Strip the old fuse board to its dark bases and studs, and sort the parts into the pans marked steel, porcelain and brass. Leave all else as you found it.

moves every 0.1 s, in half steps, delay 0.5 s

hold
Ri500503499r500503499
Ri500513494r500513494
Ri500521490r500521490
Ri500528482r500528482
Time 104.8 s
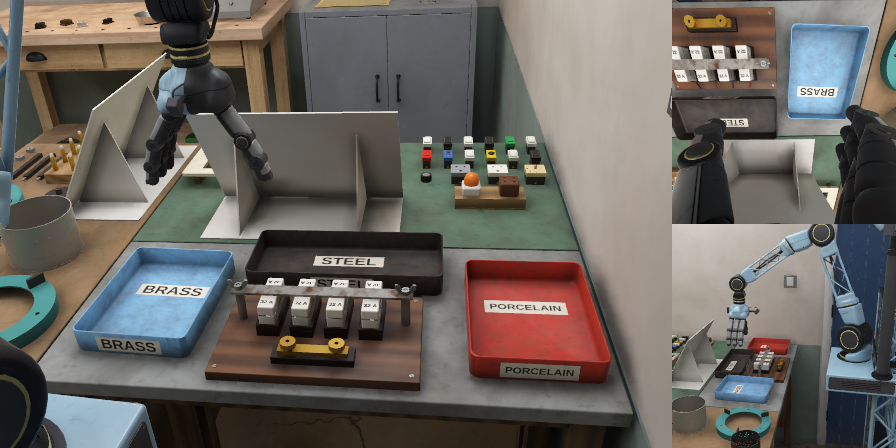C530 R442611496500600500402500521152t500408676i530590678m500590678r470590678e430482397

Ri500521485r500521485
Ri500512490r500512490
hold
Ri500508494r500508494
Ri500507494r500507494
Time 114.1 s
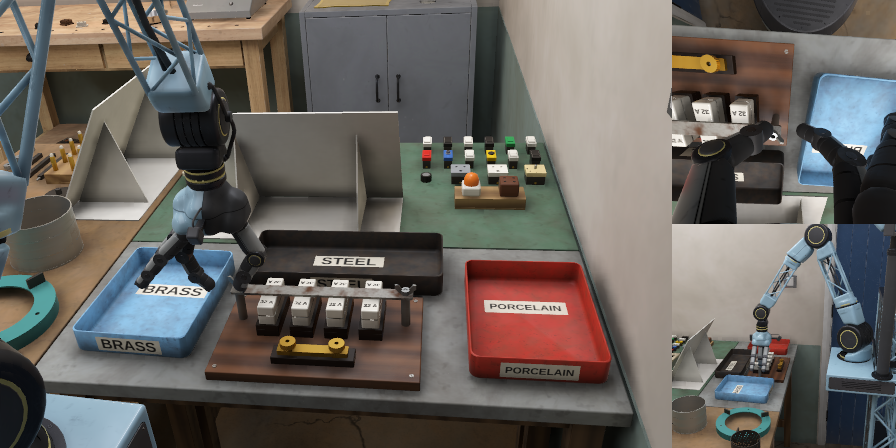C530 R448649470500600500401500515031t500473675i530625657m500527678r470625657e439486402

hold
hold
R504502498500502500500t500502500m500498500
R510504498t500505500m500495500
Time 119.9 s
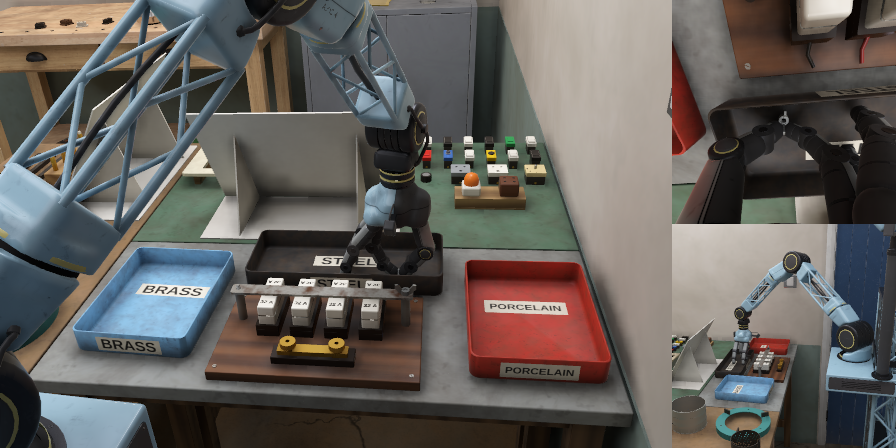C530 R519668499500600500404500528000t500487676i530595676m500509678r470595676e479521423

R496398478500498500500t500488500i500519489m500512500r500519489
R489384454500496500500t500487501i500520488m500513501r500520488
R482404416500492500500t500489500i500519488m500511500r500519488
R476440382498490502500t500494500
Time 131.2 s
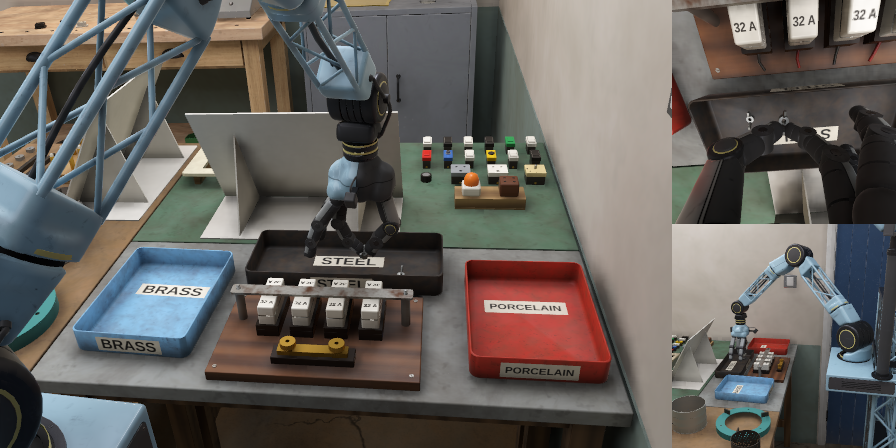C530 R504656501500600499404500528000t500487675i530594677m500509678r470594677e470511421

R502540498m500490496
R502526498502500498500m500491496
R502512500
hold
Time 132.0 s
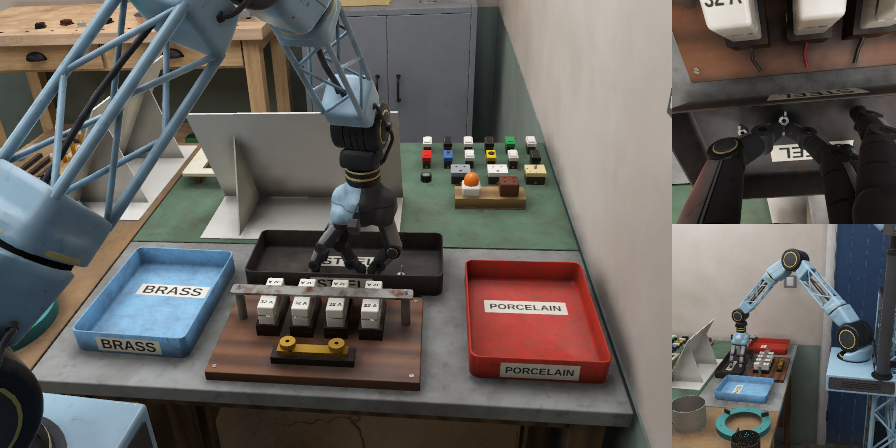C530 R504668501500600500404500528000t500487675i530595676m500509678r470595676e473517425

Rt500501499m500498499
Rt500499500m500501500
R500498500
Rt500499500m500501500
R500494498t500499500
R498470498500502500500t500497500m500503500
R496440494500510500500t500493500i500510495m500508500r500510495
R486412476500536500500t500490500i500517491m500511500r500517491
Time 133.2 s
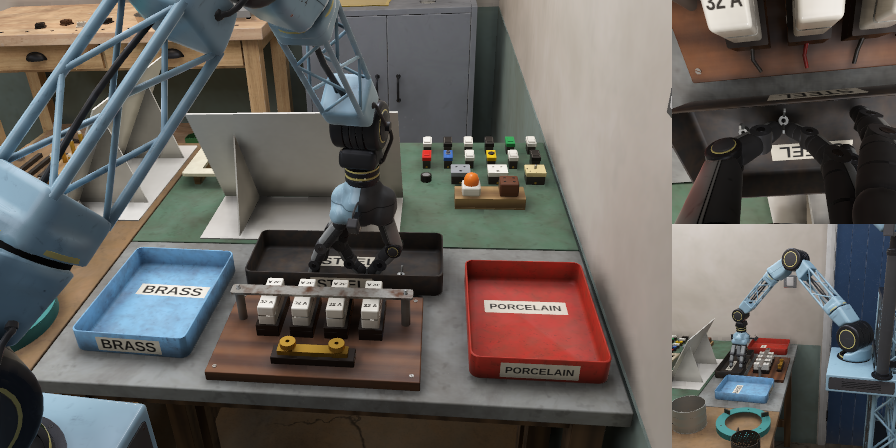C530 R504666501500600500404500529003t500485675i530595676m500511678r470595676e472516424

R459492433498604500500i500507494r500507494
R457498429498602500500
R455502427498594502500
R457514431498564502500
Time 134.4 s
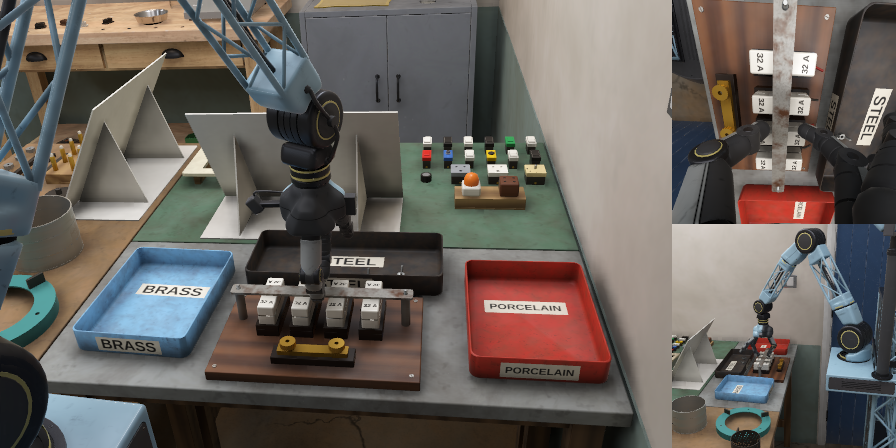C530 R484652467501600500515500599037t500468676i530624657m500529678r470624657e443491410

R502502500t500502500m500497500
Rt500506500m500493500
R502502500t500509500m500490500
Rt500511500m500488500
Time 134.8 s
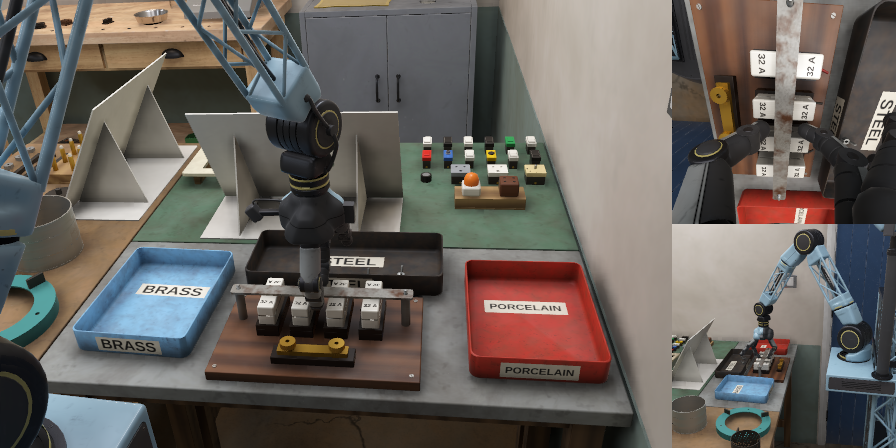C530 R484653467500600500515500599037t500468676i530624657m500529678r470624657e443492411

Rt500511500m500494500
Rt500500501m500499499
Rt500512495i500497503m500478490r500497503
Rt500526487i500494505m500458476r500494505
R500500500t500537479i500493506m500446463r500493506
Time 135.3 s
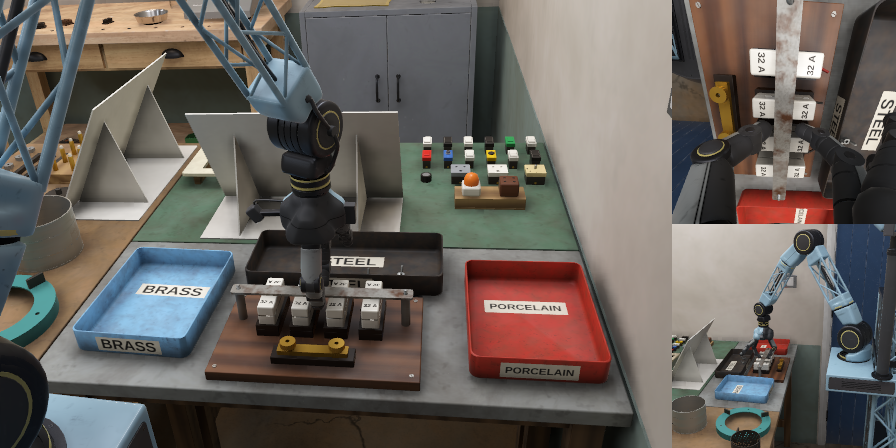C530 R485654467500600500515500599028t500473676i530624657m500524678r470624657e443492411

R500496498i500492506m500448465r500492506
R500494500t500536480i500492506m500447464r500492506
R500492500i500492506r500492506
R500492500i500492505r500492505
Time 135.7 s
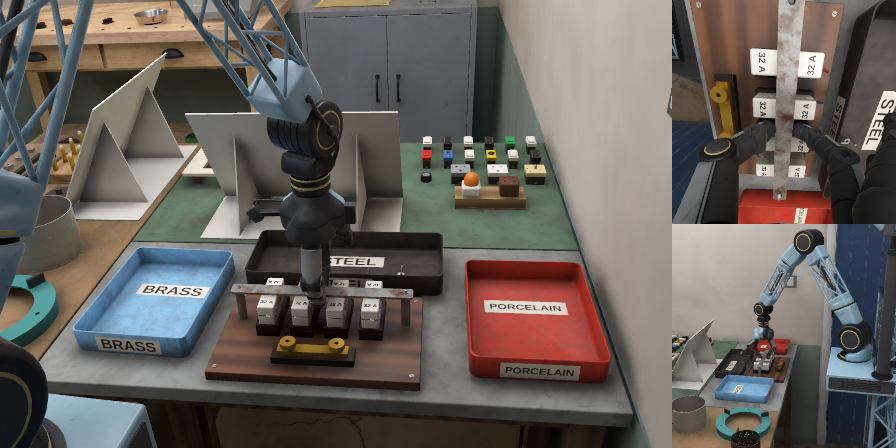C530 R485654467500600500515500599018t500477676i530623658m500519678r470623658e443492411

R500490500i500492505r500492505
R500490500i500492505r500492505
R500488500i500492505r500492505
R500486500i500492505r500492505
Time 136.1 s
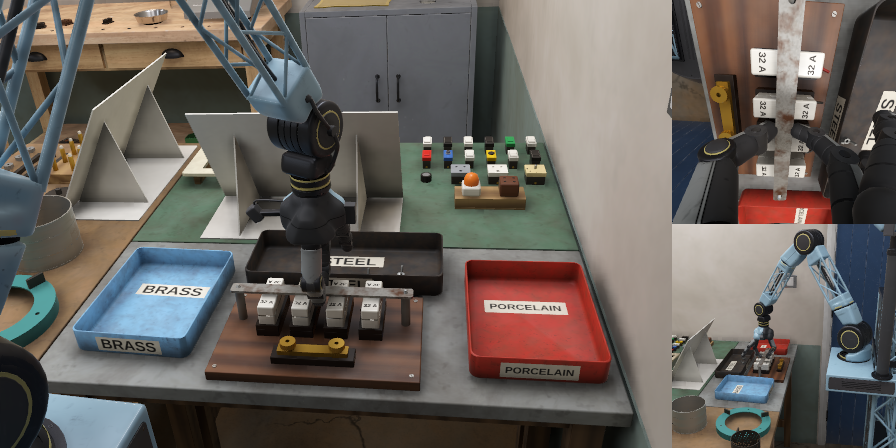C530 R485653467500600500515500599016t500479675i530614665m500519677r470614665e443492411

R500484500
R500482500
R500480500
hold
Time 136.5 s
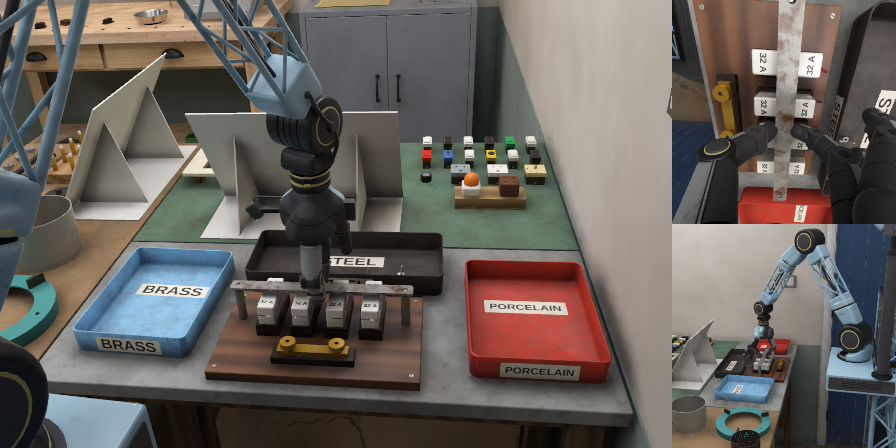C530 R485652467500600500515500599016t500479675i530605671m500519677r470605671e442491410

hold
hold
hold
hold
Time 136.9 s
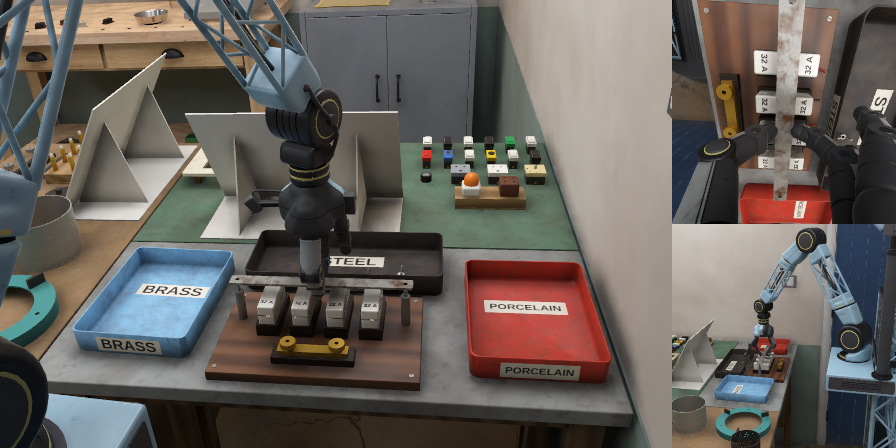C530 R485649467500600500515500599016t500479675i530598675m500519677r470598675e441490408

R506496524504500500500
R515496554506500500500
R524496586510500500500
R528498607512500498500
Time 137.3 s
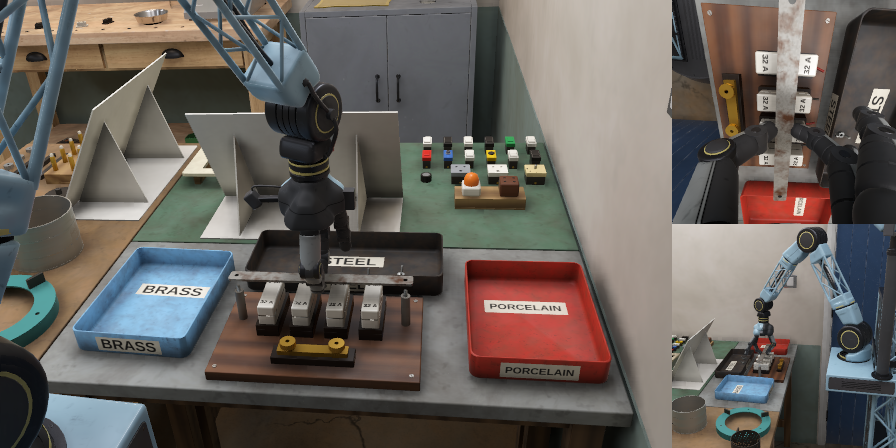C530 R485647467500600500515500599016t500479675i530598675m500519677r470598675e441489408

R530496617514500498500e517534550
R530498621514500498500
R530506617516500498500
R528518605514500498500
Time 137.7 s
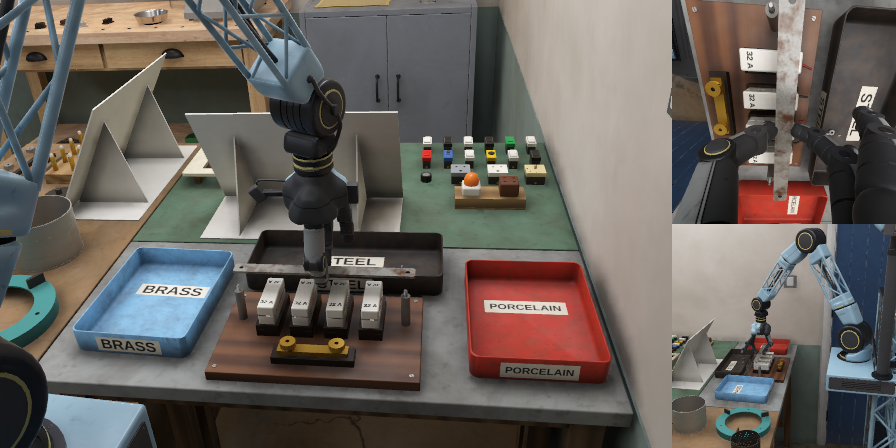C530 R487647474500600502515498599016t500479675i530598675m500519677r470598675e442490409

R519532572510500498500
R511538538508500498500
R502526512
hold
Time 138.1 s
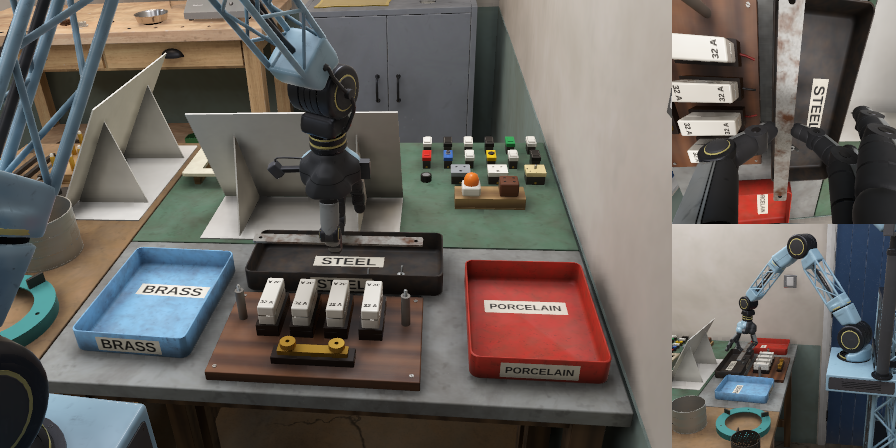C530 R493647501502599512515488598016t500479675i530598675m500519677r470598675e447499421

hold
hold
hold
R500526498
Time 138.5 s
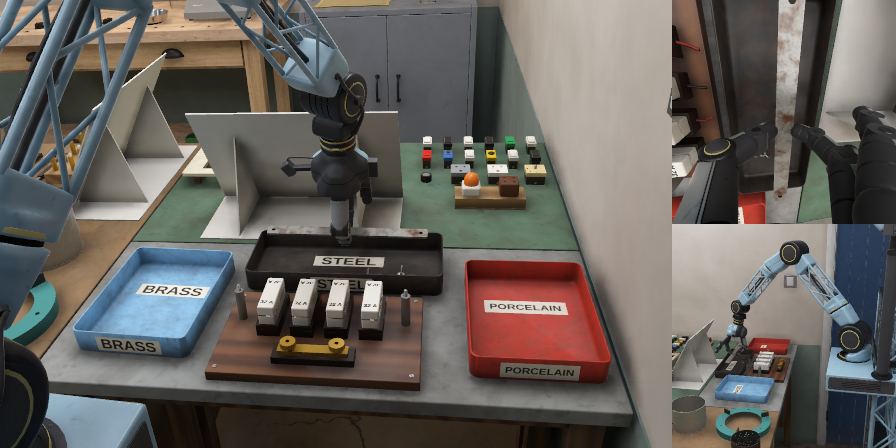C530 R496654511502599517515483597016t500479675i530598675m500519677r470598675e451506428

R500550498
R500564498
R498552500
R498534498
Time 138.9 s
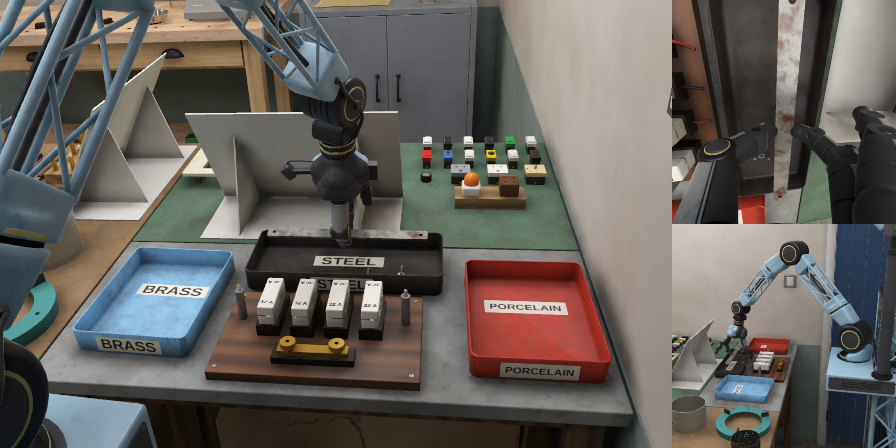C530 R496654511503598517515483597016t500479675i530598675m500519677r470598675e451506428

R500520498
R500506500
R500500500
hold
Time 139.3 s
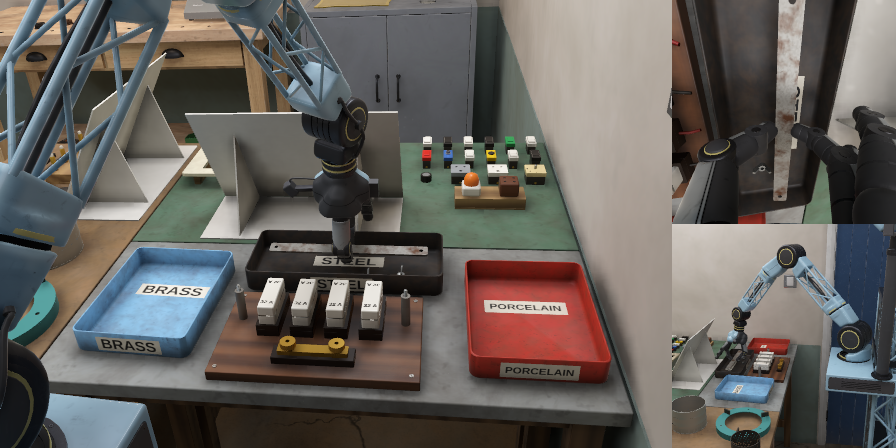C530 R496665511503598517515483597016t500479675i530598675m500519677r470598675e455511432

hold
Rt500519492m500469486
Rt500501500m500499500
R500496500t500499500m500500501
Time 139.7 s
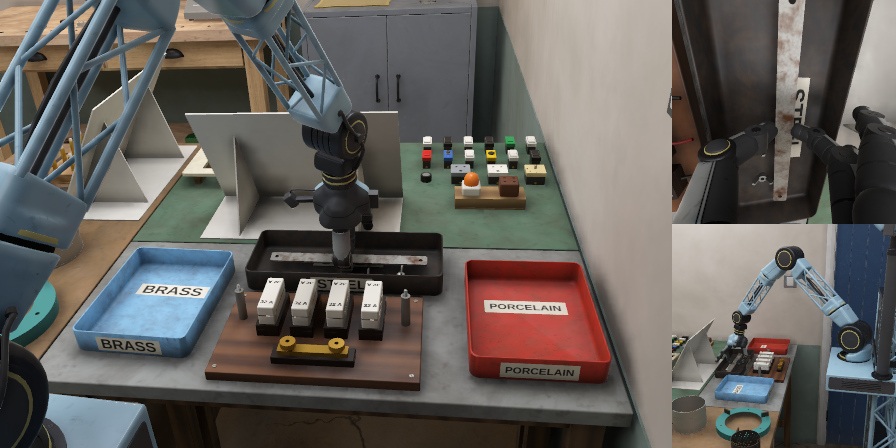C530 R496668511503598517515483597016t500479675i530598675m500519677r470598675e455512433

Rm500500499
Rt500499500m500499499
R500496498t500497500i500506497m500502499r500506497
R500474498t500493500i500515491m500507500r500515491
R500448492498500500500t500489500i500516490m500510500r500516490
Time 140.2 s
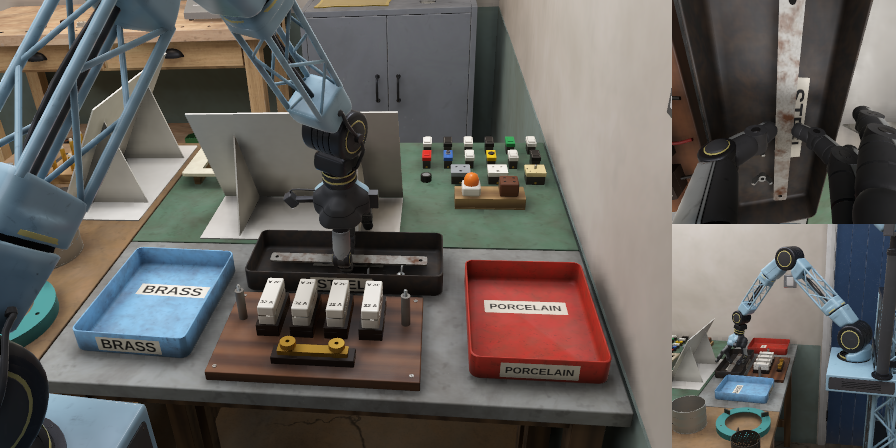C530 R496668511503598517515483597019t500478675i530598675m500521679r470598675e455512433

R505418472496500500500t500487500i500514491m500512500r500514491
R511412446494500502500t500487500i500512491m500513500r500512491
R518428416490500502500t500487500i500511491m500513500r500511491
R522458392488500502500t500487500m500512500
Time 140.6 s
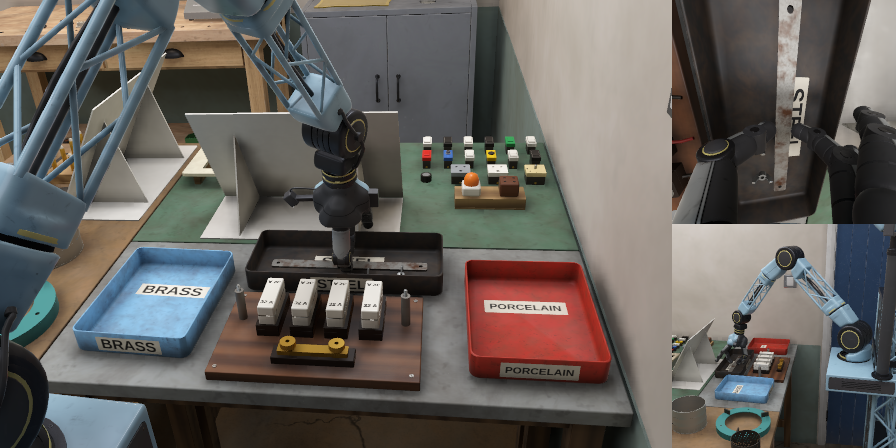C530 R496667511503598517515483597021t500476675i530601674m500521678r470601674e455512433

R524484380486500502500t500487500m500512500
R528494375484500502500t500487500i500502498m500512500r500502498
R526500375484500502500t500487500m500512500
R524508384486500502500t500487500m500512500
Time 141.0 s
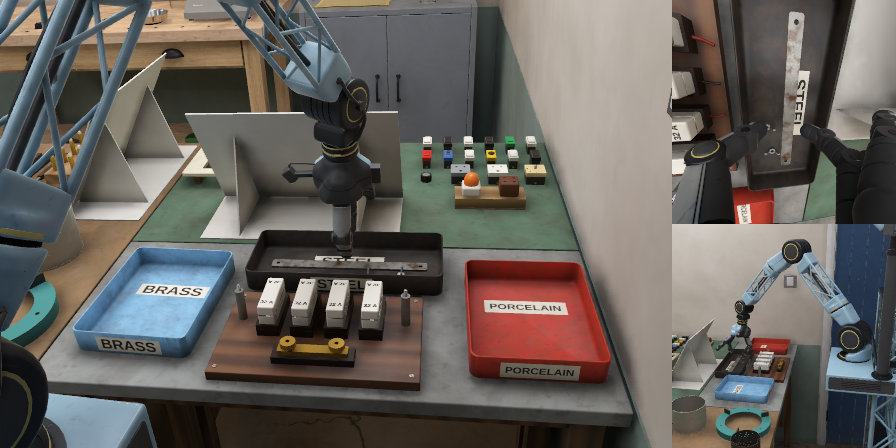C530 R497651504502599515515485598048t500463675i530618663m500534678r470618663e451504425

R516530416490500502500m500509500
R511548454492500502500m500506500
R504548484
R502530496
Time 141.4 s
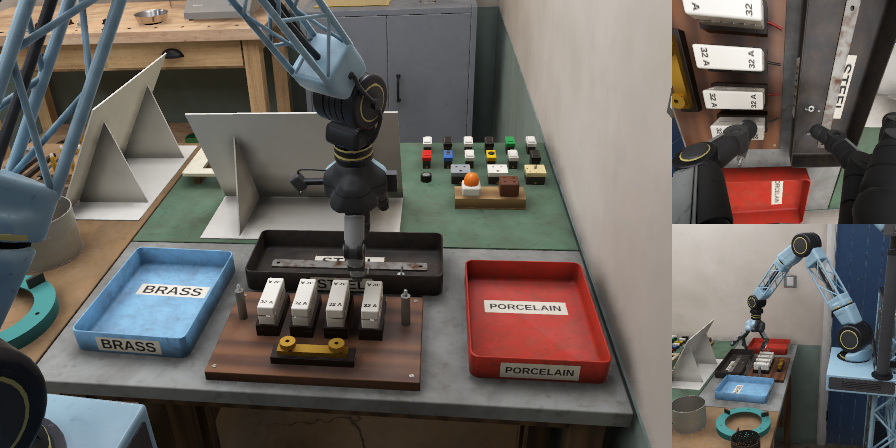C530 R503647477501600505515495599079t500448676i530624657m500550678r470624657e450495412

R500512500
hold
hold
hold
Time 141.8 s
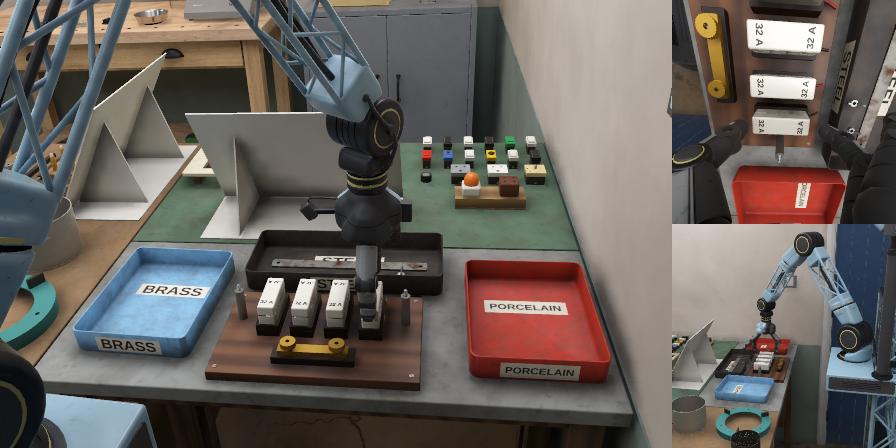C530 R505654465500600500515500599096t500439676i530624657m500559678r470624657e453495410

R498502498t500504500m500498500
Rt500507500m500495500
Rt500510500m500491500
Rt500510500m500489500
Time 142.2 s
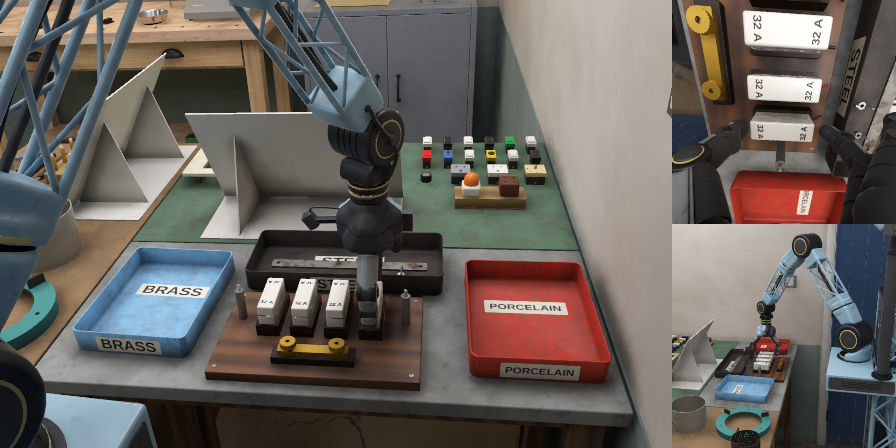C530 R506656465500600500515500599097t500439675i530624657m500559678r470624657e455497412

Rt500505501i500498502m500488500r500498502
Rt500516499i500493506m500473496r500493506
R500498502t500529496m500456489
R500496500t500533494i500492506m500452486r500492506
R500492500t500539491i500492506m500448482r500492506
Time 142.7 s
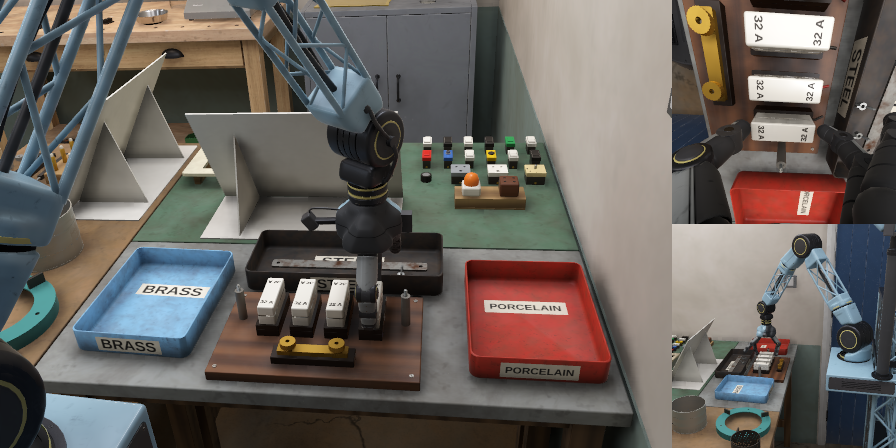C530 R505657464500600500515500599088t500444675i530624657m500555678r470624657e455497412

R500486500t500537492i500492506m500450484r500492506
R500480500t500535492i500492505m500452485r500492505
R500472500t500533493i500492505m500455486r500492505
R500468500t500531494i500492505m500457488r500492505
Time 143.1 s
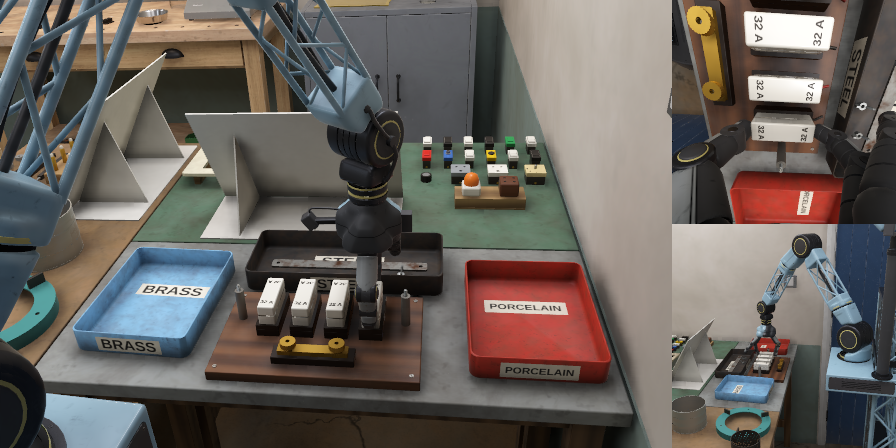C530 R505657464500600499515501599077t500447676i530619662m500547678r470619662e455497412

R504456500t500529495i500492505m500458489r500492505
R526448495t500528495i500492505m500459489r500492505
R558448491500498500500i500494503m500460490r500494503
R594468484
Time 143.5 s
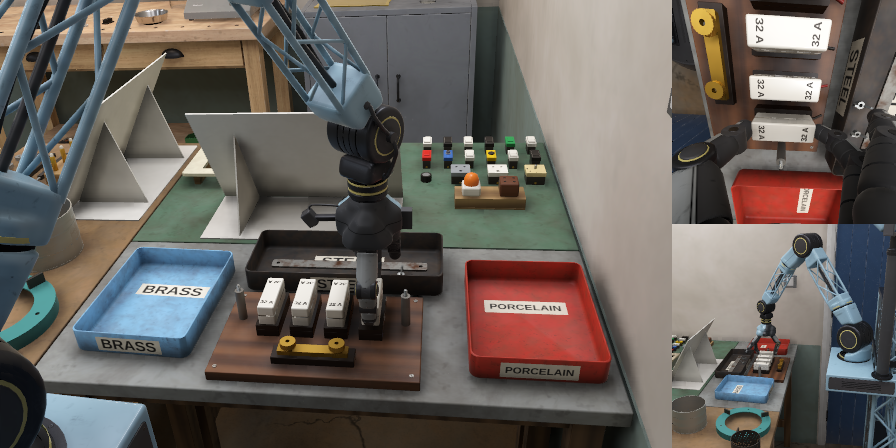C530 R505654464500600500515500599077t500448676i530609669m500548678r470609669e453496411

R620488480500498500500
R632500479500498500500i500498501r500498501
R634500477500496500500
R634498477
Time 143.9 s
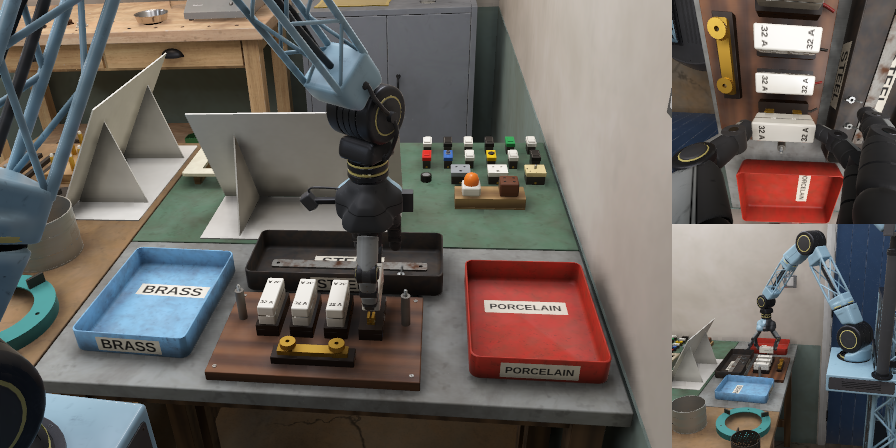C530 R507647464500600500515500599077t500448676i530601674m500548678r470601674e451493408

R634498477
R634500479500498498500
R630502479500496498500
R622520480t500529495i500499500m500458489r500499500
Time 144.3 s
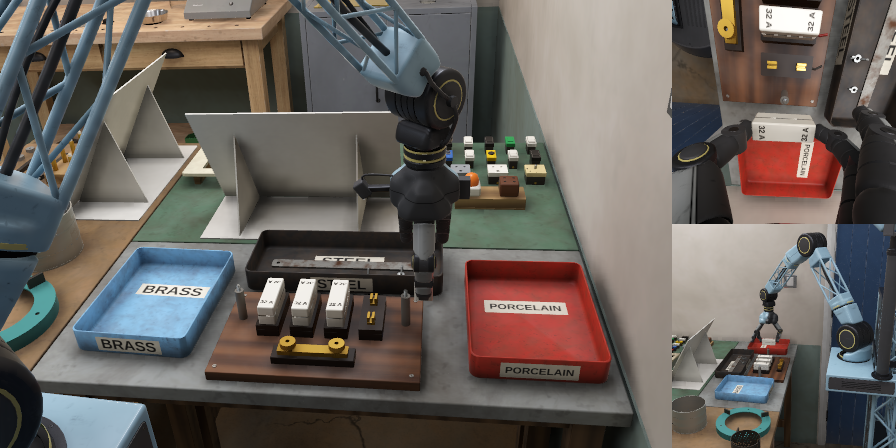C530 R533643460500600500513500599077t500448676i530597676m500548678r470597676e465499406

R608538480502498498500t500535492m500450484
R570552489t500537491m500448482
R532550495
R504532500m500447482
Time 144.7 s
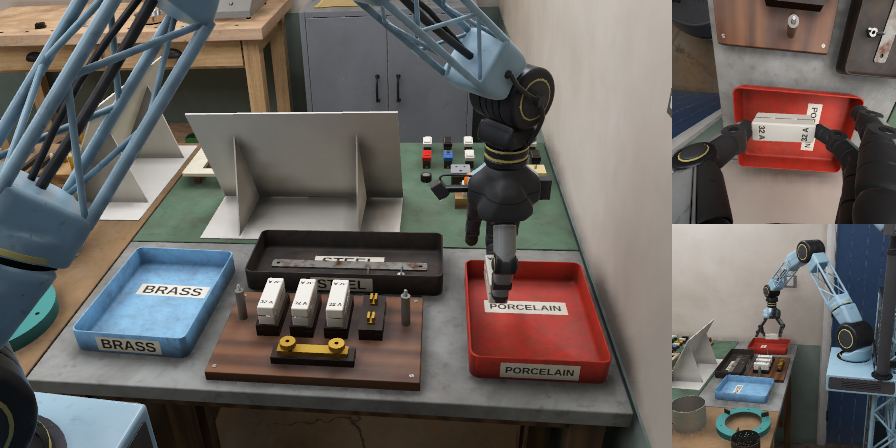C530 R560642456499600499511501599077t500448676i530596676m500548678r470596676e480510406

R498512500
hold
hold
hold
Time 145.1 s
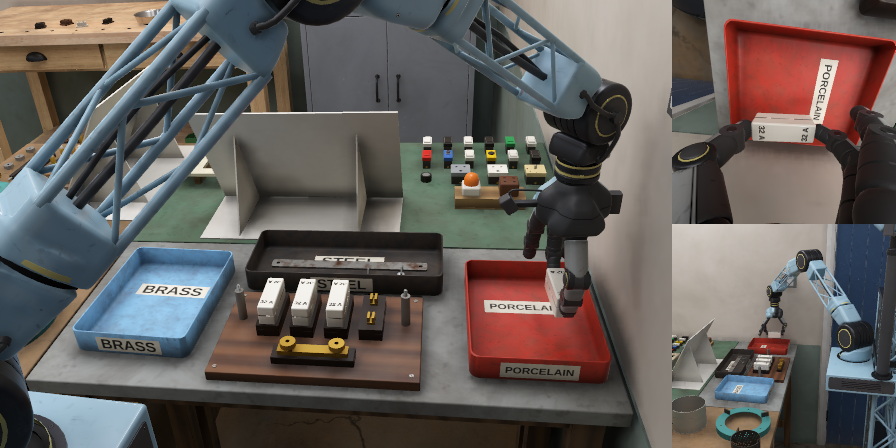C530 R578649453499600500509500600077t500448676i530595676m500548678r470595676e491520406

hold
R498524502
R500548504500502500500
R500560504
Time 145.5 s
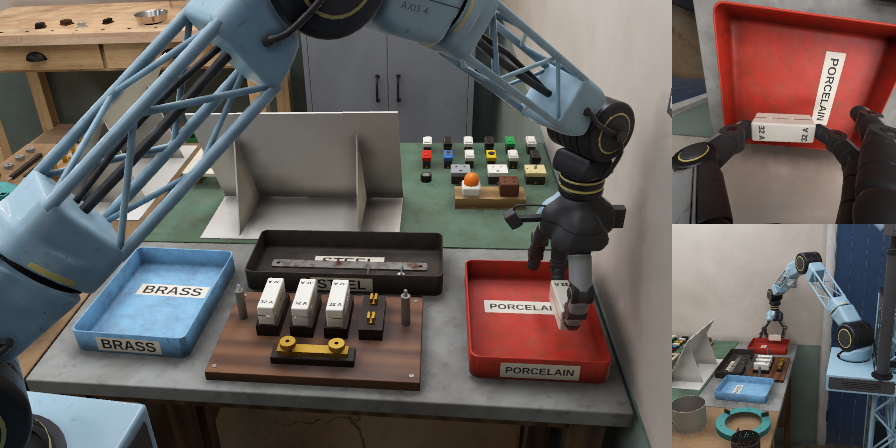C530 R579653453500600500509500600077t500448676i530595676m500548678r470595676e492522407

R500548502500502500500
R498530500
R498518500
R500506500
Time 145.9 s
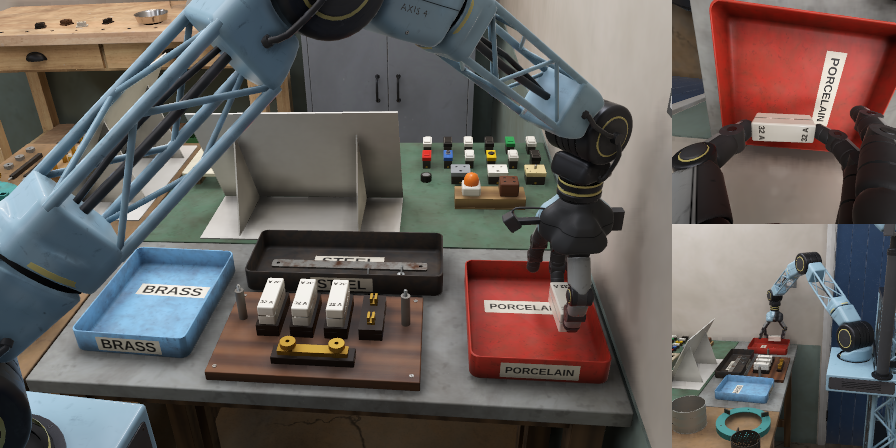C530 R578658453500600500510500600077t500448676i530595676m500548678r470595676e494525408

hold
hold
R500500500
hold
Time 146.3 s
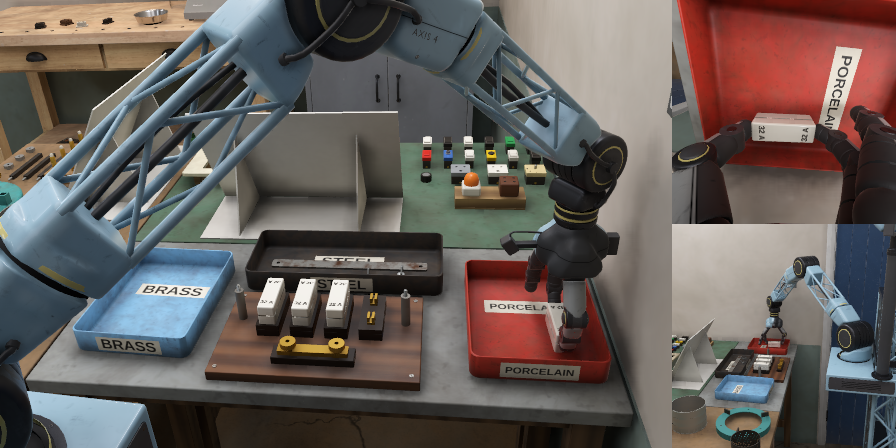C530 R579666454500600500511500599077t500448676i530595676m500548678r470595676e496528409

Rt500519498m500472495
R500498500t500501500m500499500
Rt500499500m500501500
hold
Rt500499500
Rm500499500
Rt500498500m500501500
Rt500498500m500502500
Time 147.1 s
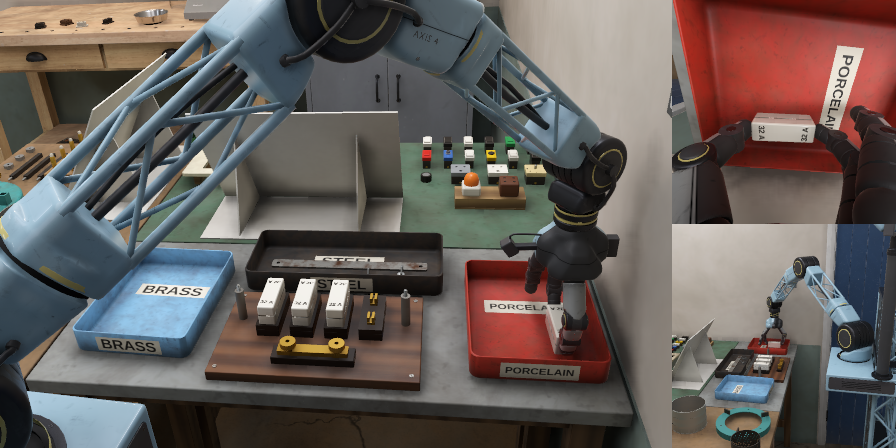C530 R579666454500600500511500599079t500447676i530595676m500550678r470595676e496529409

R498482500
R494454500m500501500
R472426505t500495500i500513493m500503500r500513493
R438412509500502500500t500493500i500517491m500506500r500517491
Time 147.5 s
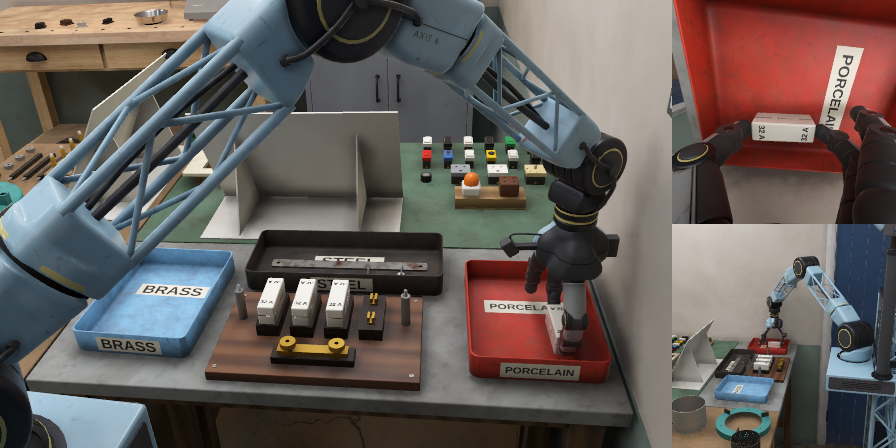C530 R579666454500600500511500599083t500445676i530595676m500551678r470595676e496529409

R400424516t500492500i500520488m500507500r500520488
R376454520i500516489r500516489
R362484523i500513490r500513490
R360498523498502502500t500499500i500509492r500509492
R358498521t500502499i500506495r500506495
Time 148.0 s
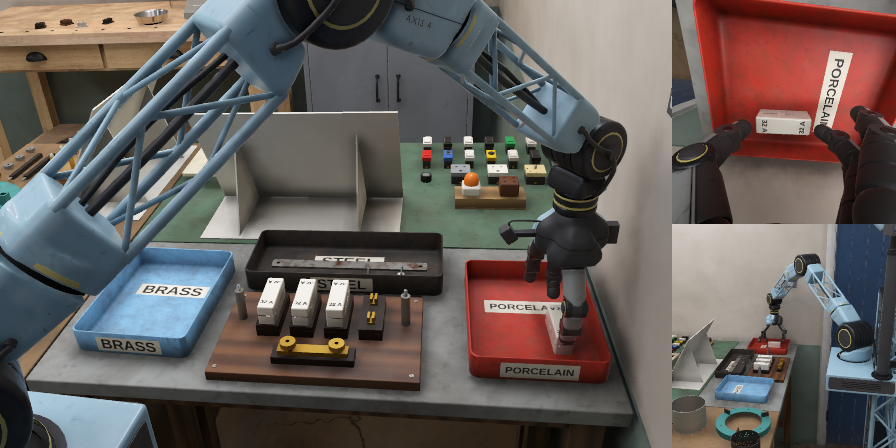C530 R577658454500600500511500599086t500443676i530597675m500552678r470597675e493523408

R358500521t500503499
R358500523500502502500
R360500523
R360498523500502502500
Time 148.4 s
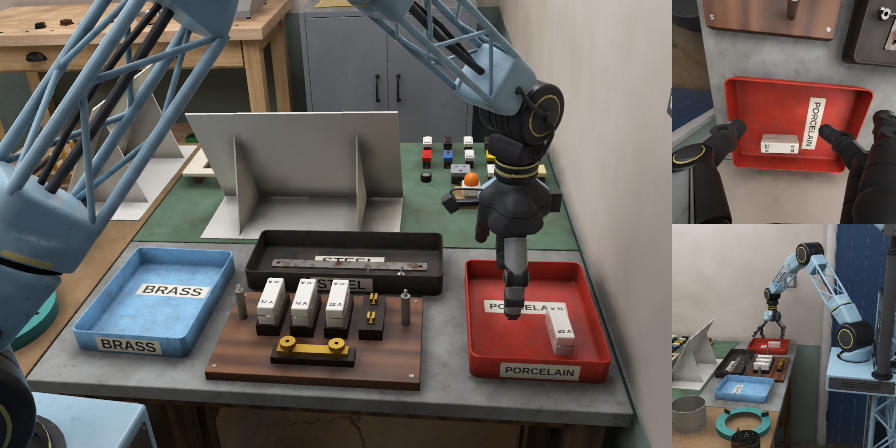C530 R554648457501600500512500599100t500435677i530619662m500559678r470619662e477508407

R358500521
R378514518498502502500
R414538514
R454550509
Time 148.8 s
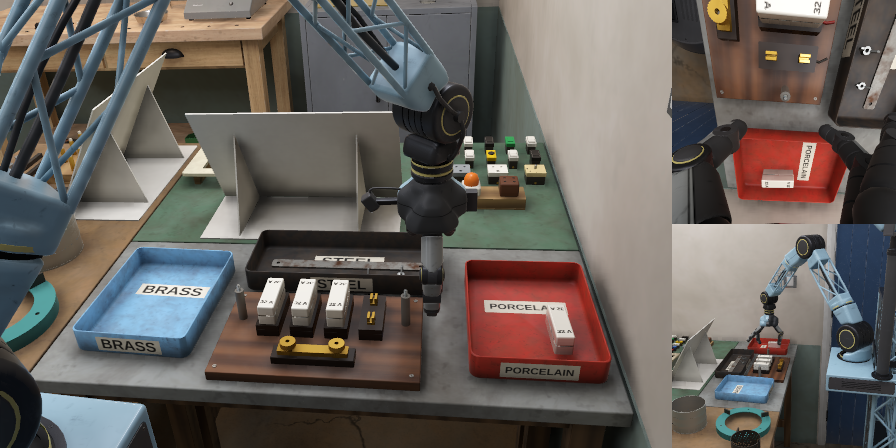C530 R521648462501600500513500599098t500438676i530625657m500559678r470625657e457496407

R482542502
R496522500
hold
R502502500
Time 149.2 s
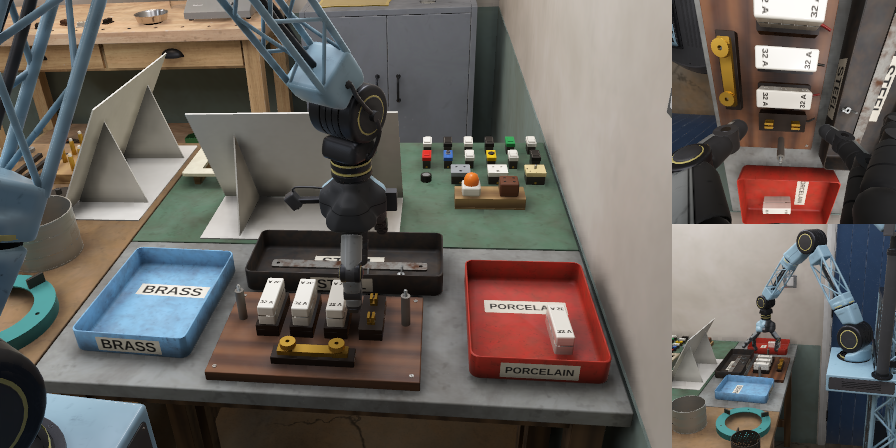C530 R495649466501600500515500599098t500438676i530625657m500559678r470625657e446492410

hold
hold
R500502500t500503500m500497500
Rt500506500m500493500
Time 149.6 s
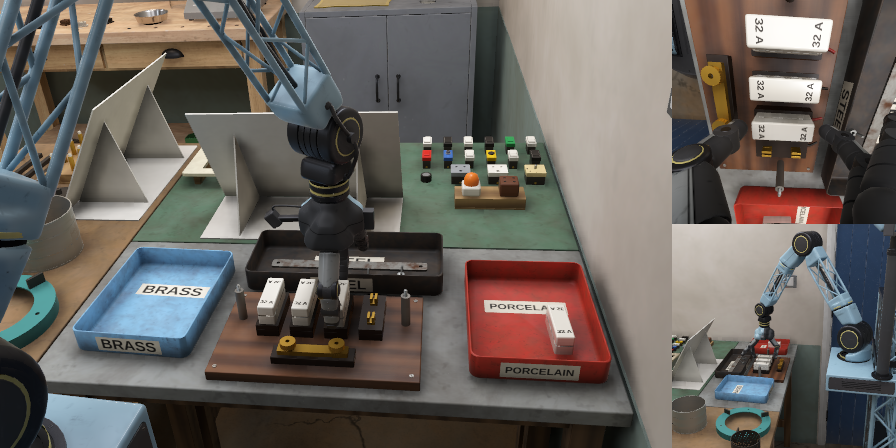C530 R491656467500600499515501599098t500438676i530625657m500559678r470625657e448494413

R500502500t500509500m500490500
Rt500510500m500490500
Rt500509500m500495500
Rt500496500m500499500
R500498500t500508500i500497503m500481497r500497503
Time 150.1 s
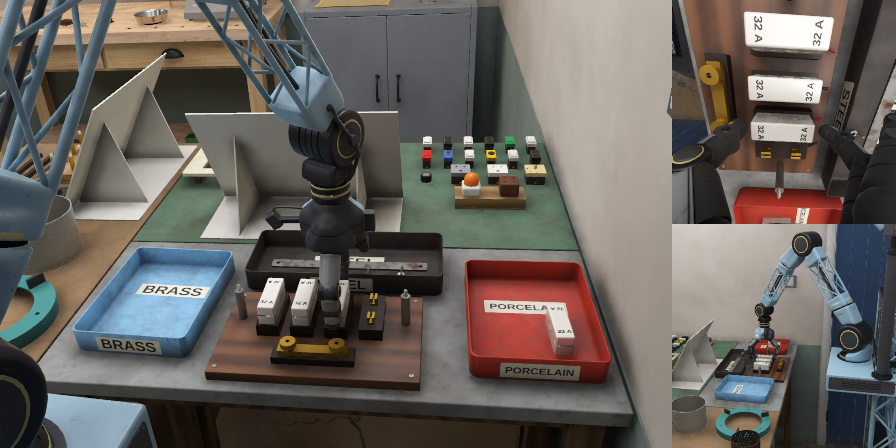C530 R491657467500600500515500599094t500440676i530625657m500557678r470625657e448495413

R500496500t500522498i500493506m500461491r500493506
R500492500t500534494i500493506m500449483r500493506
R500488500i500492506r500492506
R500480500t500536492i500492506m500448482r500492506
R500470498t500534493i500492506m500450483r500492506
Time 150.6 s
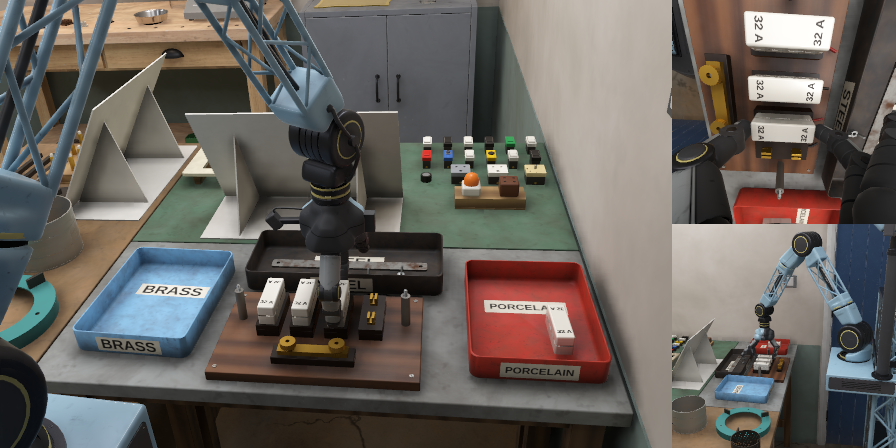C530 R491657466500600500515501599082t500444676i530625657m500550678r470625657e448495413

R498464498t500531494i500492505m500453485r500492505
R504458500t500529495i500492505m500455487r500492505
R530448495t500528495i500492505m500457488r500492505
R564448491t500527496i500492505m500458489r500492505
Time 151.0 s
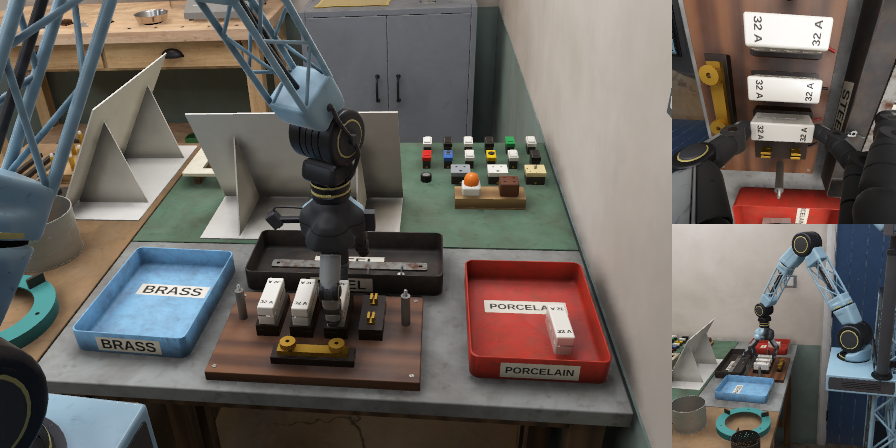C530 R491657467500600499515501599077t500446676i530618663m500547678r470618663e448495413

R602466484500502500500i500493504m500459489r500493504
R626488479t500526496i500496502r500496502
R640500477500502500500
R644500479500502500500i500498501r500498501e568538511
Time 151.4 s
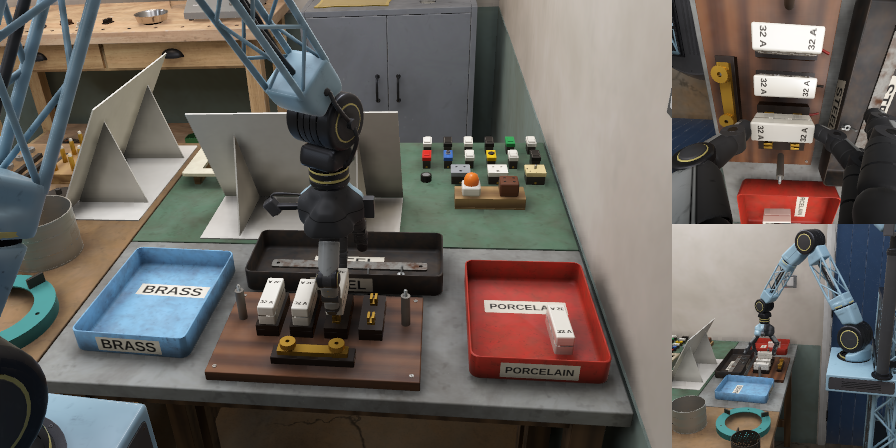C530 R492648466500600500515500599077t500447676i530607670m500547678r470607670e445491407

R642498477
R640500479500502498500
R640500477
R638502477
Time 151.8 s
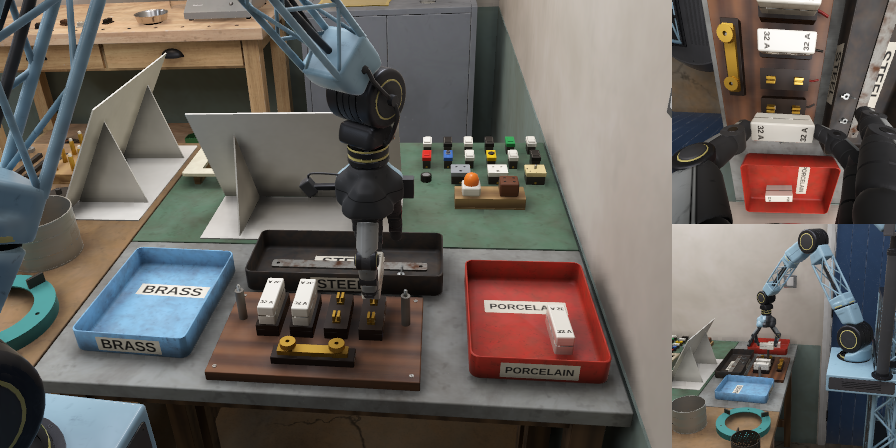C530 R513643463500600500515500599077t500447676i530599675m500547678r470599675e455494406

R632516479502502498500
R618536482
R578552488
R536554495
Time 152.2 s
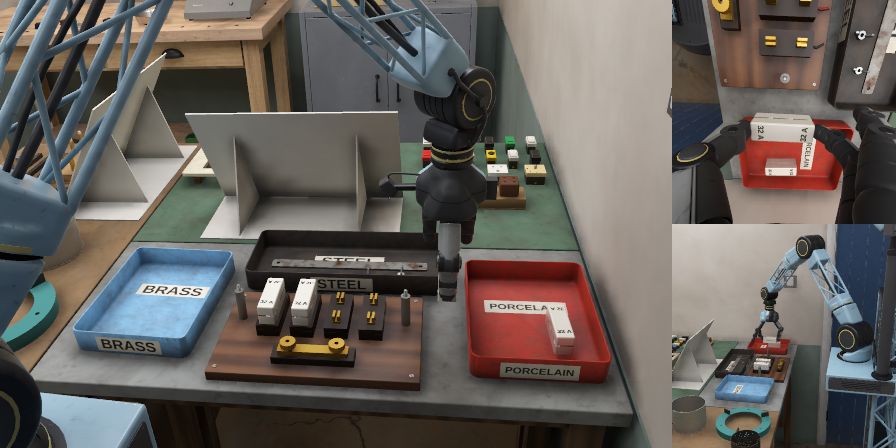C530 R542643459499600499517501599077t500447676i530598675m500547678r470598675e470503407

R506534500500500498500
hold
hold
R498498500
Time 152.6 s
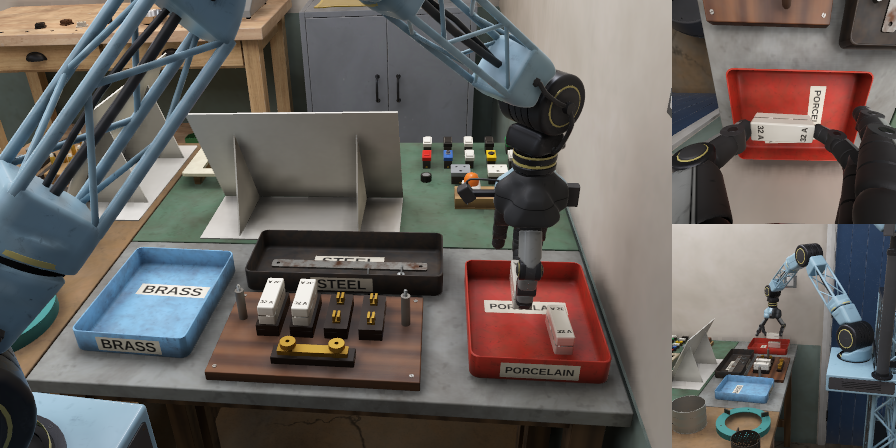C530 R565646455499600500518500598077t500447676i530598675m500547678r470598675e482513408

hold
R498514500
R498536498
R498552498
